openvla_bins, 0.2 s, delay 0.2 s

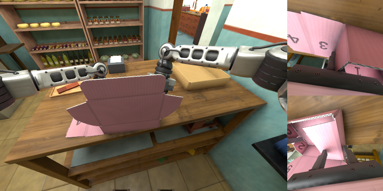R 42 34 461, -25 92 29, 94 16 31, 53. L -171 99 481, 8 98 18, 99 -11 11, 3. Base. Head 0 43. Camera 426, 0 -73 -68

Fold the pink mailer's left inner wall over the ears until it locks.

128 128 128 128 126 129 123 128 128 128 128 128 128 0 128 128 128 128 128
